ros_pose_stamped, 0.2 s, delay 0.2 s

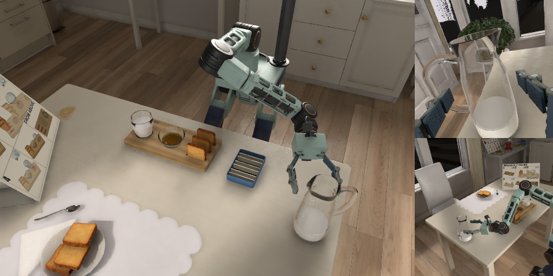R 605 427 892, 92 36 -17, 37 -93 1, 108. Base. Camera 1265 389 1646, -66 -30 -68, -41 91 -1
pose: {position: {x: 0.6047, y: 0.4270, z: 0.8920}, orientation: {x: -0.751, y: -0.146, z: -0.633, w: 0.117}}
gripper: {position: 0.1076}
base: {forward: 0.0000, left: 0.0000, turn_left: 0.000}

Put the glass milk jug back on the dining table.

pose: {position: {x: 0.5591, y: 0.4097, z: 0.9208}, orientation: {x: -0.753, y: -0.145, z: -0.632, w: 0.111}}
base: {forward: 0.0001, left: 0.0002, turn_left: 0.000}
